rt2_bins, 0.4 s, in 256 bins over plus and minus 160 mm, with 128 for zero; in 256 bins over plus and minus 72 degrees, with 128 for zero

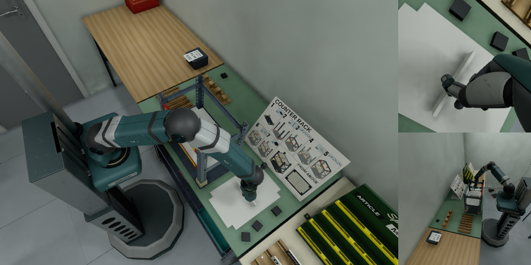R 504 -311 896, 3 60 -80, -4 -80 -60, 0, tips 54 57 111, 20 38 112, 5 40 64. Base. Camera 164 -531 1908, 25 48 -84, 88 -47 0

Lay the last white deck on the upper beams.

0 128 128 122 128 128 128 255 128 128 128 128 127 127 128 128 128 128 128 128
